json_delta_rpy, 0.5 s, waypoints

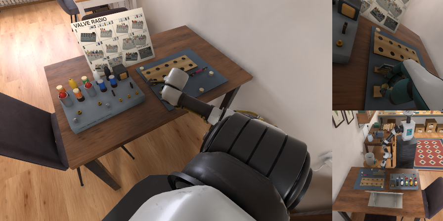R 407 -501 75, 0 0 -100, 74 -67 0, 6, tips 16 36 124, 23 58 125, 6 56 125, -10 40 60, -21 40 54. Base. Head -49 53. Camera 53 -62 698, 38 -45 -81, -75 -66 2

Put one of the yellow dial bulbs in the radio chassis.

{"arm": {"position": {"x": 63.8, "y": 96.5, "z": 23.2}, "rotation": {"roll": -0.1, "pitch": 0.2, "yaw": 20.1}, "grip": 0.00, "thumb": {"thumb_x": 0.1, "thumb_y": 9.4, "thumb_z": -3.1}, "index": {"index_x": -1.3, "index_y": -5.8, "index_z": -1.9}, "middle": {"middle_x": -0.2, "middle_y": -5.6, "middle_z": -2.3}, "ring": {"ring_x": 0.0, "ring_y": 1.0, "ring_z": -3.0}, "little": {"little_x": 0.0, "little_y": 1.0, "little_z": -2.0}}, "base": {"forward": 0.1, "left": -0.1, "turn_left": 0.0}, "head": {"pan": 0.0, "tilt": -0.1}}
